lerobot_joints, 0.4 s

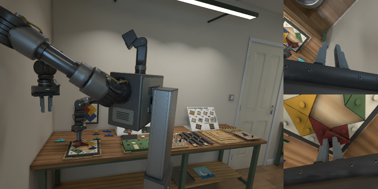R joints 74 -1 -100 49 -72 -6 144, 585 -68 875, 0 0 -100, 8 100 0, 10. L joints 135 44 -120 127 -73 27 152, 421 300 1219, 0 0 -100, 29 96 0, 19. Torso joints 862. Base. Camera -300 767 1434, 39 -91 -14, -91 -41 8
{"right_j1.pos": 73.6, "right_j2.pos": -0.5, "right_j3.pos": -99.8, "right_j4.pos": 48.7, "right_j5.pos": -72.2, "right_j6.pos": -6.0, "right_j7.pos": 144.4, "right_grip.pos": 9, "left_j1.pos": 134.8, "left_j2.pos": 43.5, "left_j3.pos": -120.0, "left_j4.pos": 127.4, "left_j5.pos": -73.2, "left_j6.pos": 26.6, "left_j7.pos": 152.3, "left_grip.pos": 18, "t1.pos": 862.3, "forward.pos": 0.0, "left.pos": 0.0, "turn_left.pos": 0.0}

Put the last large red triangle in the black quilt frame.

{"right_j1.pos": 71.6, "right_j2.pos": -3.9, "right_j3.pos": -100.4, "right_j4.pos": 39.6, "right_j5.pos": -69.9, "right_j6.pos": -4.9, "right_j7.pos": 144.3, "right_grip.pos": 0, "left_j1.pos": 134.8, "left_j2.pos": 43.6, "left_j3.pos": -120.1, "left_j4.pos": 127.3, "left_j5.pos": -73.2, "left_j6.pos": 26.6, "left_j7.pos": 152.1, "left_grip.pos": 18, "t1.pos": 862.3, "forward.pos": -0.1, "left.pos": 0.0, "turn_left.pos": 0.0}
